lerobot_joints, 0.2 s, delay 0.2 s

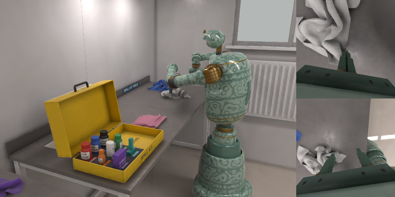R joints 135 85 -123 135 -121 109 -85, 343 -353 135, 1 0 -100, -99 -16 -1, 65. L joints 78 -12 -71 67 98 -118 -27, 491 -132 69, 8 -9 -99, -65 75 -12, 2. Torso joints 288. Base. Camera -252 1864 667, 41 -86 -30, -90 -43 -1
{"right_j1.pos": 134.6, "right_j2.pos": 85.2, "right_j3.pos": -122.7, "right_j4.pos": 135.0, "right_j5.pos": -121.5, "right_j6.pos": 108.5, "right_j7.pos": -85.2, "right_grip.pos": 59, "left_j1.pos": 78.5, "left_j2.pos": -12.2, "left_j3.pos": -70.5, "left_j4.pos": 66.6, "left_j5.pos": 98.2, "left_j6.pos": -118.3, "left_j7.pos": -27.2, "left_grip.pos": 2, "t1.pos": 287.9, "forward.pos": 0.0, "left.pos": 0.0, "turn_left.pos": 0.0}

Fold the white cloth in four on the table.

{"right_j1.pos": 134.6, "right_j2.pos": 85.2, "right_j3.pos": -122.7, "right_j4.pos": 135.0, "right_j5.pos": -121.5, "right_j6.pos": 108.5, "right_j7.pos": -85.1, "right_grip.pos": 59, "left_j1.pos": 84.1, "left_j2.pos": -7.3, "left_j3.pos": -71.1, "left_j4.pos": 74.6, "left_j5.pos": 113.0, "left_j6.pos": -127.9, "left_j7.pos": -19.4, "left_grip.pos": 1, "t1.pos": 287.9, "forward.pos": 0.0, "left.pos": -0.1, "turn_left.pos": 0.0}
